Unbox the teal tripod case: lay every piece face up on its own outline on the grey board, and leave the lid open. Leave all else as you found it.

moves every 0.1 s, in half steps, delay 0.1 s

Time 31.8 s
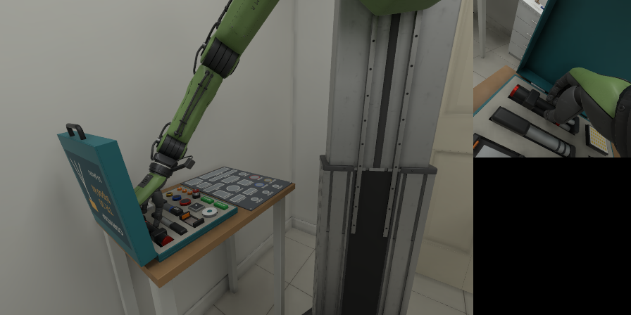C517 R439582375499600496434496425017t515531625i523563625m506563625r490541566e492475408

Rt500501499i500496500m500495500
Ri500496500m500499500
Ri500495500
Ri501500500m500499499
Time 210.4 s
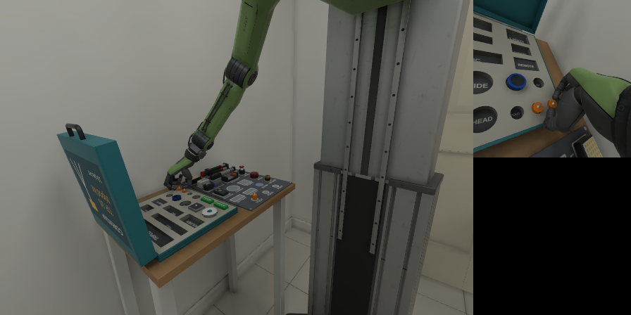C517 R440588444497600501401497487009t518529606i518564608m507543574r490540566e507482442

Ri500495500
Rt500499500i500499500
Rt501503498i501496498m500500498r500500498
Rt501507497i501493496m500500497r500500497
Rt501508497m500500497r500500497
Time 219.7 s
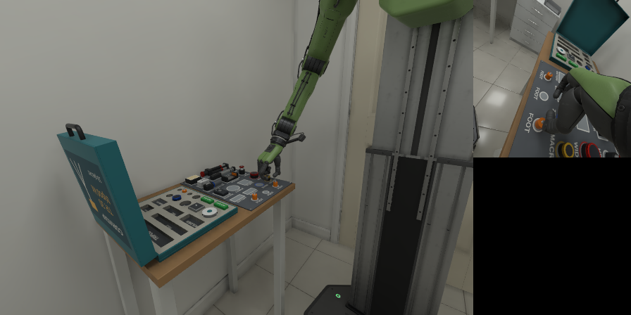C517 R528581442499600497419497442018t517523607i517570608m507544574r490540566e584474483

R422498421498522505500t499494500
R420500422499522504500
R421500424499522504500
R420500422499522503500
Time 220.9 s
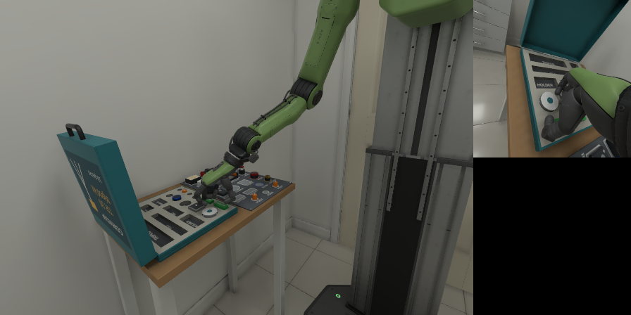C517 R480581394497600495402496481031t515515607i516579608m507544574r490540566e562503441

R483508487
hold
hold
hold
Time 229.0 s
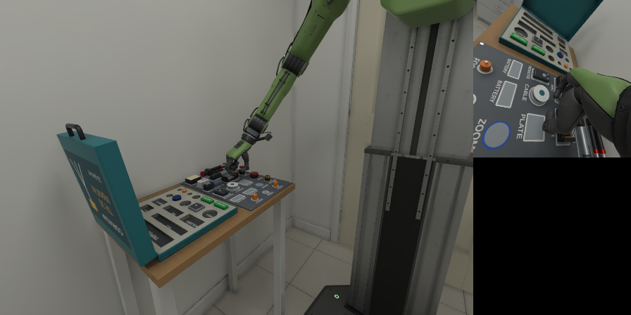C517 R497579456495600508412499452016t517525606i517568608m506544574r490540566e561473480

B500500571
R500498498 B500500573
B500500570
B500500564
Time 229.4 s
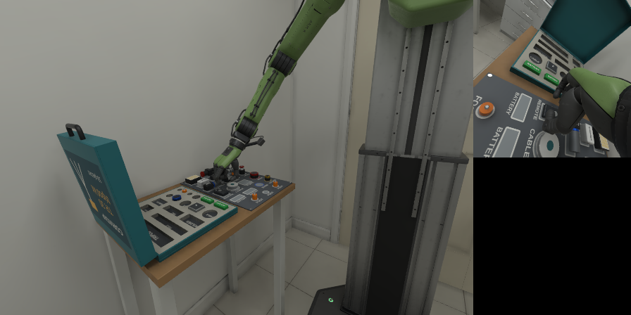C517 R487579429494600507424499436016t517525606i517568608m506544574r490540566e545473466

B500500554
R502500502 B500500542
B500500526
hold
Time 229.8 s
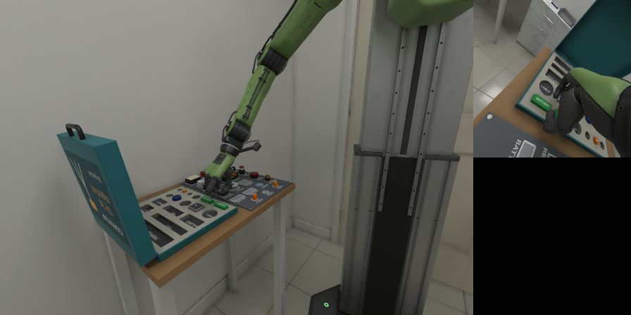C517 R484579407493600506435500424016t517525606i517568608m506544574r490540566e535473453

R500500504
hold
hold
hold
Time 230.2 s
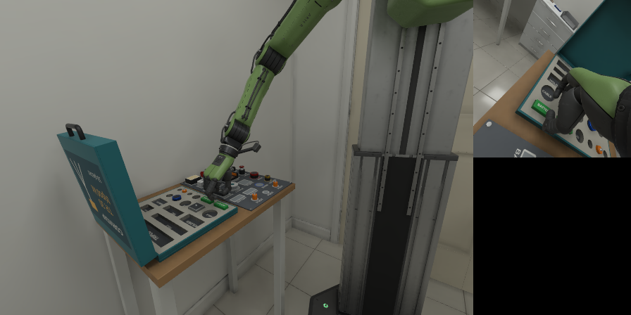C517 R483579405493600505437500423016t517525606i517568608m506544574r490540566e533473451

R500502500
R502512500500502502500
R502526500502504502500
R502532500502504504500
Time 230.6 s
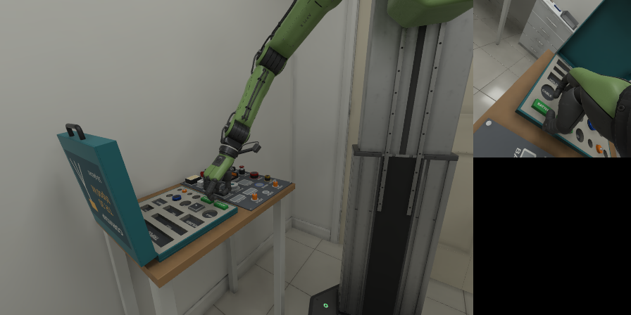C517 R483580405492600505436499423016t517525606i517568608m506544574r490540566e534474451

R500532498
R500524498500502502500
R500518500500502502500
R500512500
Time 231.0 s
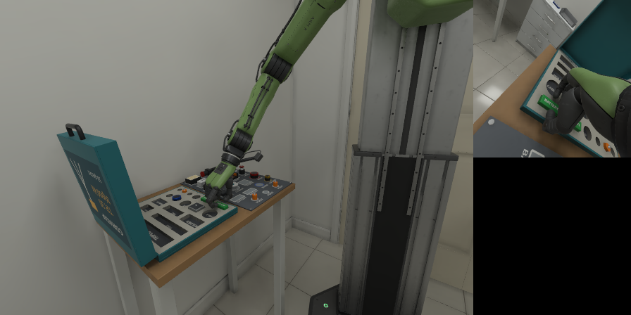C517 R484586405490599506434498425016t517525606i517568608m506544574r490540566e538480447

R500508500
hold
hold
Rt500504500i500496500
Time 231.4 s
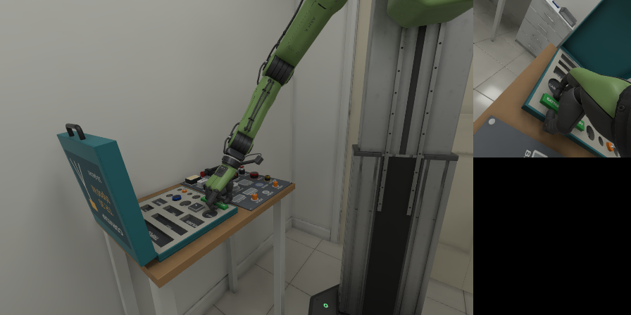C517 R483588405490599506434498425016t517525606i517568607m506544574r490540566e539482445

Rt500505500
Ri501495500
Rt501503500i501496500
Ri501496500
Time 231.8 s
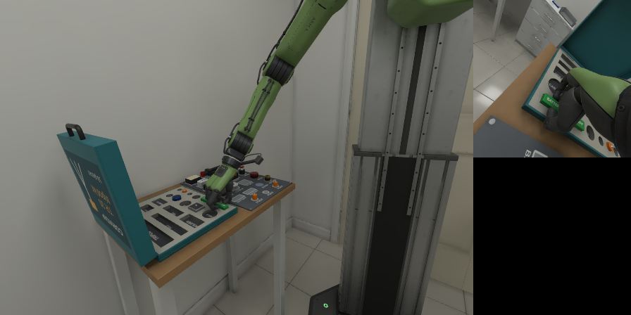C517 R483588405490599506434498425010t517529606i518564607m506544574r490540566e539482445

Rt500502500i500496500
Rt500498500i499500500
Rt501505498i501495498m500500498r500500498
Rt501511494i502489494m500500497r500500497
Rt502515493i503485492m500500497r500500497
Rm500500497r500500497
Rt502516493i503484492m500500497r500500497
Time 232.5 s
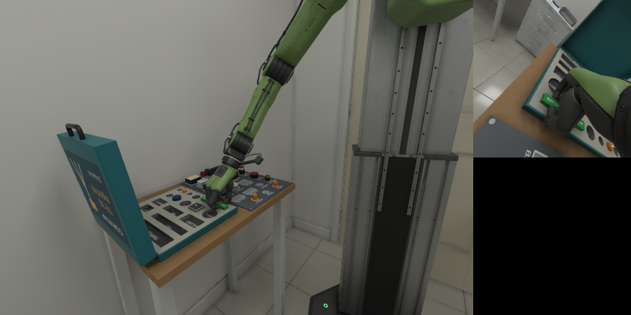C517 R483588405490599506434498425007t517531606i518562607m506544572r490541564e539482445

Rm500500497r500500497
Ri503483491m500500497r500500497
Rm500500497r500501497
hold
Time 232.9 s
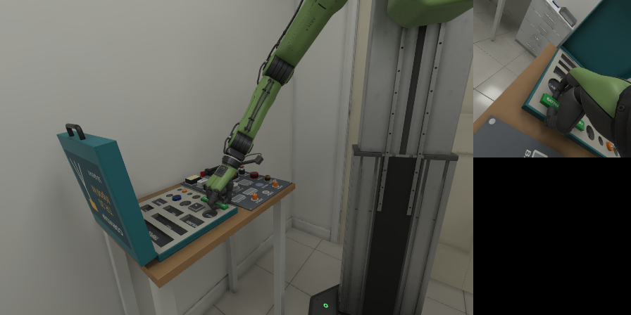C517 R484588405490599506434498425006t517531606i518562608m506544568r490541560e539482446

R500500500t502516492m500500497r500501498
R500496500
R500492500
R500486500500500498500m500501498r500501499
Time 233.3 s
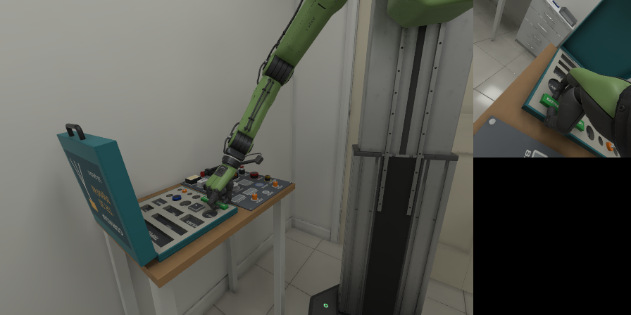C517 R484588405490599506434498425006t518531607i518562608m507544564r490542557e539482446

R498470500500504496500
R500458500501510492500
R505462507503522490500
R508480515505532490500
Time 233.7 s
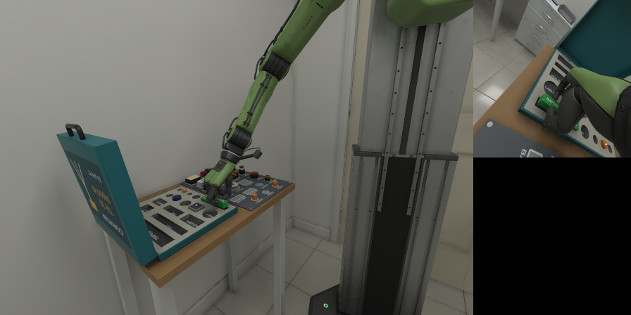C517 R483583405493600507432500427007t518531607i518562608m507545562r490543556e536477449

R510494517505538490500
R512498519505538492500
R514498520505538494500
R514496522506538497500
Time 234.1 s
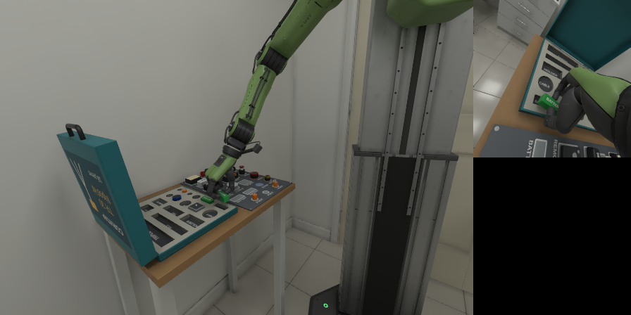C517 R486580409503599511416508447007t518531607i518562608m507545562r490543556e535473452

R514498522504540496500
R514498522504540498500
R514500520504538498500
R514500520504538500500
